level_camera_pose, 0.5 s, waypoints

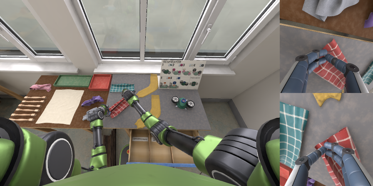R -129 860 493, -9 98 19, 41 21 -89, 0, tips 0 -7 145, 12 3 146, -12 4 147. L -284 859 345, 8 97 22, -11 -21 97, 0, tips 0 5 141, 12 -6 144, -12 -7 144. Base. Head 0 57. Camera 1651, 0 84 54, 100 0 0
R468715373491598519541521411000t500500500i500500500m500500500 L429715336508597522489479597000t500500500i500500500m500500500 B500500500 E500500

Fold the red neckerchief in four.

R466716375491598519541521411024t500486500i500517501m500517500 L428716338508597522489479597026t500517504i500485502m500485502
